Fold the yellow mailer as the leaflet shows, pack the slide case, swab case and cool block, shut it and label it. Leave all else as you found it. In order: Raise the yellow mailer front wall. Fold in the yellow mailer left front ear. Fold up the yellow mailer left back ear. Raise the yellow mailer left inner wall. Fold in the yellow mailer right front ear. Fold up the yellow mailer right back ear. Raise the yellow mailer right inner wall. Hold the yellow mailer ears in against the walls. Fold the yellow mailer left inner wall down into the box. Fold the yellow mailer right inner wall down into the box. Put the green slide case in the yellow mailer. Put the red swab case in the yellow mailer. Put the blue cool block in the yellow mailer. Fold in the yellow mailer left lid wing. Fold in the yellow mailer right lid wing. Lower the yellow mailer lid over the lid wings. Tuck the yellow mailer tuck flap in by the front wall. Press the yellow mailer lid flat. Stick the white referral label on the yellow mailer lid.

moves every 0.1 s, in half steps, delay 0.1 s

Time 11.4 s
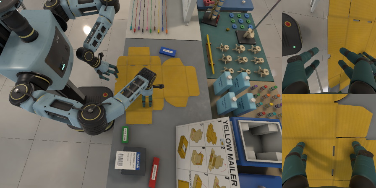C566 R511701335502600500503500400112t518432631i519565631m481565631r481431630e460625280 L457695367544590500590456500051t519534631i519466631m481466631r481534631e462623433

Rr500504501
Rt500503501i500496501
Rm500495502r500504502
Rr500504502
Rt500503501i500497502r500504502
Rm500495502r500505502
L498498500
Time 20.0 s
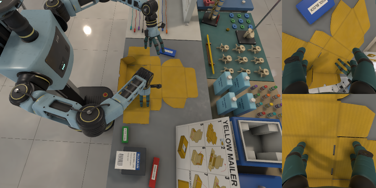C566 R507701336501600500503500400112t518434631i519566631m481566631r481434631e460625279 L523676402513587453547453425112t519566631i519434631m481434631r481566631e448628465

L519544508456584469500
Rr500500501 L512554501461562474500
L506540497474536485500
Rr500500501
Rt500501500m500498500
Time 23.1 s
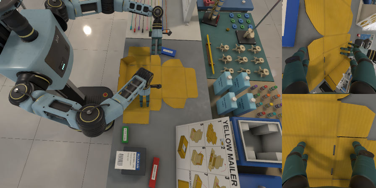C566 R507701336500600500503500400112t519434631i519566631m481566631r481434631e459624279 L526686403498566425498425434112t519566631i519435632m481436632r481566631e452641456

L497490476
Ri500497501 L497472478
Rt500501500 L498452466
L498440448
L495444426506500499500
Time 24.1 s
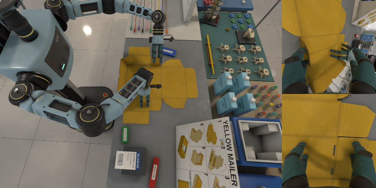C566 R507701336500600500503500400112t519434631i519566631m481566631r481434631e460624279 L525677381498572430498430428112t519566631i519433631m481433631r481566631e456637450

Rt500500501 L498558428522498497500m500501500e525496437
Rm500497501r500501501 L498566446516498498500e514510448
Rt500501500i500497501 L498550468510500499500i500501501m500501501e508510463
Rt500501500 L497520490504500500500e502508486
Ri500497502 L499472524494500499500
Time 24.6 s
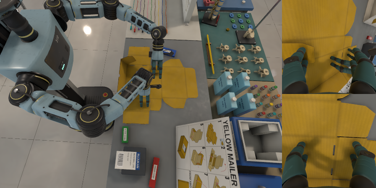C566 R507701336501600500503500400112t519433631i519566630m481566630r481433630e459624279 L525688367498582442498442419112t519566631i519434631m481434631r481566631e461636438

Rm500497502 L497432561484500500500m500499500
Rr500502502 L495424597480500500500
Rt500502501 L488440622480500500500i500499499m500499499
L482464637482500500500
L472482642486500502500
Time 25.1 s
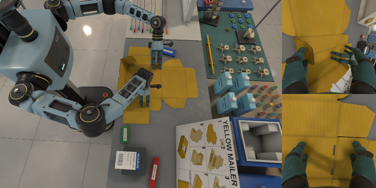C566 R507701336500600500503500400112t519434631i519566631m481566631r481434631e460624279 L524679379499576435498435424112t519566631i519435632m481434631r481566631e457635450

Rm500498501 L456494638488502501500
L439502632
Rr500502500 L422512624
L411516615
L406530606
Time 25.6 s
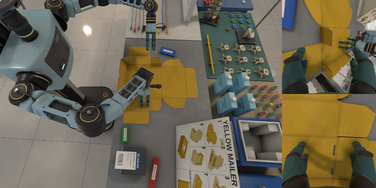C566 R507701336500600500503500400112t519434631i519566631m481566631r481434632e459624279 L515677407499571430498430429112t519566631i519434631m481434631r481566631e442636470

L408540593
L433534564
Rm500497501 L462518533
hold
hold
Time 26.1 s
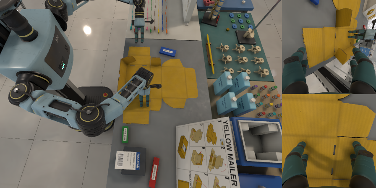C566 R507701336500600500503500400112t519434631i519566631m481567631r481434631e460624279 L499683424499571429498429429112t519566631i519434631m481434631r481566631e426636481

hold
Rm500497502r500501501
Rt500501500 L500510496
Rt500501500i500496501m500496502 L499528490
Rt500500499m500496501 L498538484e507504495
Rt499500500r500501500 L498536480
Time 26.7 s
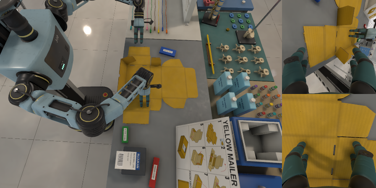C566 R507701336500600500503500400112t519434631i519566631m481566632r481434631e460624279 L499685424498571429498429429112t519566631i519434631m481434631r481566631e426637481

Rt500500501 L499524474
L498512468
L498502468
Rt500501500 L497496476
L498492484i500501501m500501501
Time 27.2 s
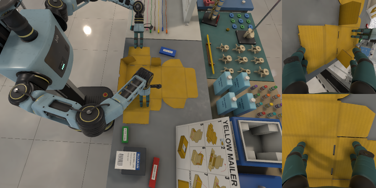C566 R507701336500600500503500400112t519434631i519566631m481566631r481434631e460624279 L499690420498571430498430429112t519566631i519433630m481433630r481566631e428637480

L499486490
L499476492m500503502
L499466490i500504502m500504502
L498458486i500505502m500505502
Ri500496502 L498454480i500506502m500506502
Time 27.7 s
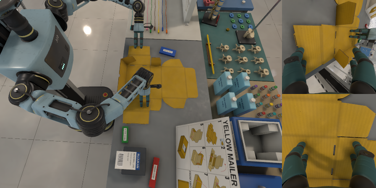C566 R507701336500600500503500400112t518434631i519566631m481566631r481434631e460624279 L498686418498571430498430429112t519566631i519430630m481430630r481566631e428637480

L497454472i500507503m500507503
L498456464i500508503m500509503
Ri500496502 L497458456i500509503
L498462450i500510504m500511504
L498464468i500510504m500511504
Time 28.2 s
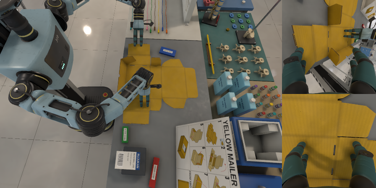C566 R507701336500600500503500400112t518434631i519566631m481566631r481434631e460624279 L498677413498572431498431428112t519566631i519430630m481430629r481566631e429634480

Rr500501501 L501466506i500510503m500511504
L501488540494500501500i500505502m500506502
L501522560492500501500i500497499m500497499
L501558564492500499500i500495498m500494498
L501578562492500499500i500495498
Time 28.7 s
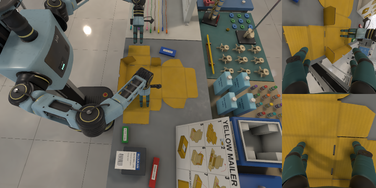C566 R507701336500600500503500400112t518434631i519566631m481566631r481434631e460624279 L498672414498571430498429429111t519566631i519439633m481440633r481566631e428634481

Ri500496501 L500576548492500499500
L499562526490500501500
Rr500502500 L500542500492500501500
L500522482
L499500476498500500500
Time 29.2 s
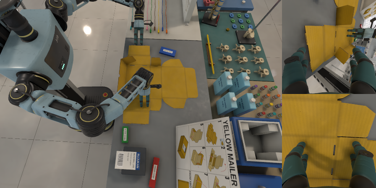C566 R507701336500600500503500400112t518434631i519566631m481566631r481434631e460624279 L499687424497565424498424435112t519566631i519434631m481434631r481566631e426638481

L498478480
Rr500502501 L497458476
L498444462496500500500
L496434446494500501500e508480499
L497424436490500499500e512482497
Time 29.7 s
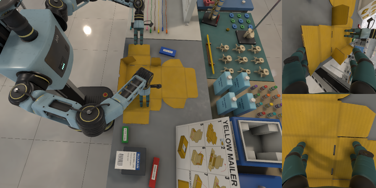C566 R507701336500600500503500400112t518434631i519566631m481566631r481434631e460624279 L498683419497564423498423436112t519566631i519433630m481433631r481566631e426638481

Rm500496502 L495420426488500499500i500502501m500502501
Rt501501501 L496420416488500499500
L495430404488500501500
L496442396486500502500m500503501
Rt500501500 L495462388486500502500i500503501
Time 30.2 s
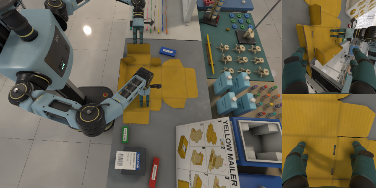C566 R507701336500600500503500400112t519434631i519566631m481566631r481434631e460624279 L498667404498559419498419441112t519566631i519433631m481432631r481566631e430635480

L495482384486500500500i500503501m500503501
L495482424i500502501
L498466496
L502452570502500500500
L504450618508500499500e465468528
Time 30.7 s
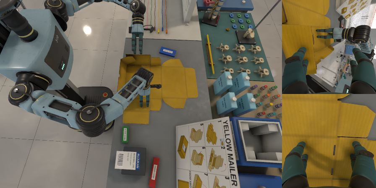C566 R507701336500600500503500400112t519434631i519566631m481566631r481434631e460624279 L497660386497553415498415447112t519566631i519436632m481435631r481566631e435635476

Rm500495501 L503462614510500499500i500499500
Rr500502501 L501478574m500499500
L500490534i500499499
hold
hold
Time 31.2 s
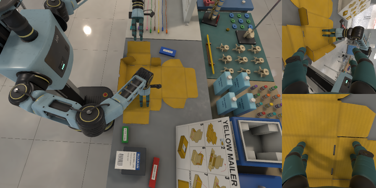C566 R507701336500600500503500400112t519434631i519566631m481566631r481434631e460624279 L498653405498557418498418443112t519566631i519434632m481435631r481566631e429631480

hold
R498470480
R492430467m500496502 L499502492506500501500
R470398487i500498501m500499501r500501501 L491514461528500501500
R446388520500504500500t500499500i500502500m500503500r500499500 L481528426556500498500
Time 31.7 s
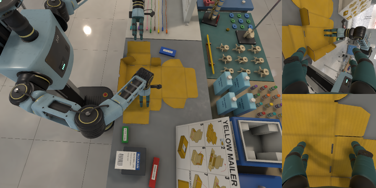C566 R507697334500600500503500400112t519435631i519563632m481563632r481435632e458623277 L498653405498558418498418442112t519566631i519434631m481434631r481566631e429631480

R434398536502526500500i500503499m500503499 L475538402574500495500
R437416529502554498500m500503499r500499499 L476542396580500495500
R450442502504580498500e479462476 L478542398580500495500
R463466474504596498500e474470465 L478542400578500495500
R470486453506604497500e469482455 L479548402576498495500
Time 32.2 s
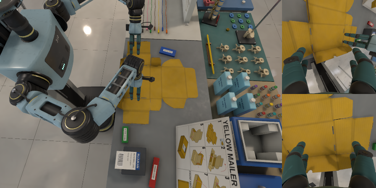C566 R496678337502600501478501402112t519434631i519565631m481566631r481434631e455613272 L494662388497589454497454411112t519566631i519434631m481434631r481566631e444624469

R469496441506608497500e462490446 L479562408570498494500
R464500432506608497500 L484592429554500496500
R457502426506610497500 L489618455534500496500
R447508426506608497500 L492636481
R443520428504606498500 L495638495
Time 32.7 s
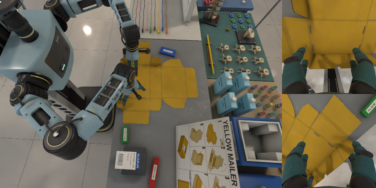C566 R490676325506600502416506446112t519434631i519566631m481566631r481434631e446610260 L491678372500600498497498400112t519566631i519434631m481434631r481566631e460620443

R451554441502586498500e459514460 L494612501e505544489
R467582456502564498500e474528471 L496578502
R481572474502538500500 L498554502
R491542489 L498540502
L498526500
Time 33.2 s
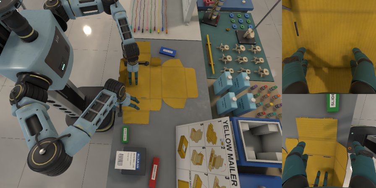C566 R481687313509600500400509501112t519434631i519566631m481566631r481434631e437614250 L491699371500600500497500400112t519566631i519434631m481434631r481566631e461628440

L496514502
hold
L498512502m500501500
Li500501501
hold
hold
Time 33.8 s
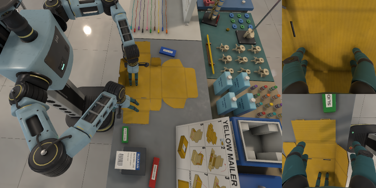C566 R481689313509600500400509504112t519434631i519566631m481566631r481434631e437615250 L491701371501600500497500400112t519566631i519433631m481433630r481566631e461629439

R510524503 Lt500500501m500502501
R527544505
R555532504 Li500502501
R579502503 Lm500503501
R591484518m500498500
R589484536
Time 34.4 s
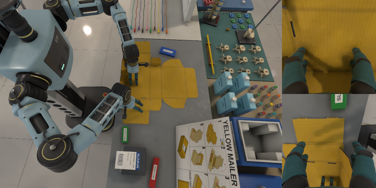C566 R488693313508600500400508503112t519434631i519566631m481568631r481434631e442617253 L491701371501600500497500400112t519566632i519433631m481433631r481566631e461629440

R575488558
R557494574m500498501 Li500502501
R532498585e549494573 Lt500499499r500499500
R508502590 Lm500503502r500499501
R486508584
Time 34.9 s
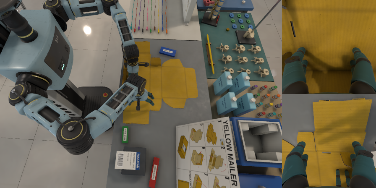C566 R503691324508600500400508503112t519434631i519566631m481566631r481434631e453617267 L491701371501600500497500400112t519566631i519433631m481433630r481566631e461629440

R470512574 Li500503501
R461518559
R459520543
R469516526500500500500 Lt500500501m500504501
R487506510m500501500
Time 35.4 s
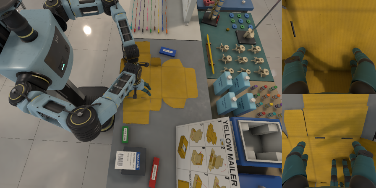C566 R498694339509600500400509503112t519434631i519566631m481565632r481434631e457616275 L491701371501600500497500400112t519566630i519434631m481433631r481567631e461629439

R519488492 Lr500498500
R548472478
R567458468m500502499
R572446461500498500500 Lt500499501m500504502
R570430446504488496500 Lt500498501r500498501
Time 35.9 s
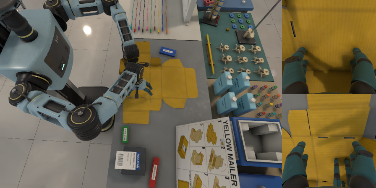C566 R502691337509600500400509503112t519434631i519566631m481565632r481434631e457616276 L491701371501600500497500400112t519567631i519434631m481434631r481567631e461629439

R565420432507474491500
R552432430516448482500 Lt500498500
R541452441523422473500
R531474454528406467500 Li500503501
R526486463530398464500 Lr500498501
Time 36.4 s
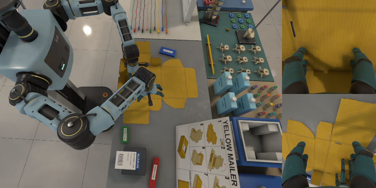C566 R515678326515598511404517479112t519434631i519566631m481566631r481434631e452615266 L491701371501600500497500400112t519566631i519434631m481433631r481566631e461629439

R522494467530396464500
R523496471532396462500 Lm500505502
R523502473532396462500
R523508475534398462500
R522532483538410465500
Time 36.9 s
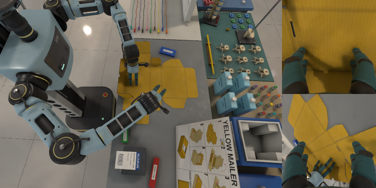C566 R520676319516587546449548428112t519434631i519566631m481566631r481434631e445625256 L491701371501600500497500400112t519566631i519434631m481433631r481566631e461629439

R519552492541424469500 Lr500497502
R510548501532452478500 Lm500506502
R504530502
Li500504502r500497501
hold
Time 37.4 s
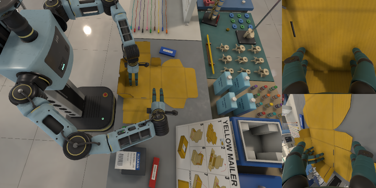C566 R523683318503571571496571429112t519434631i519566631m481567631r481434631e448636260 L491701371500600500497500400112t519566631i519434631m481434631r481566631e461629440

Lt500499501
hold
R501508506498498500500
R501526512e510504513 Lt500498501
R502536516e510508515
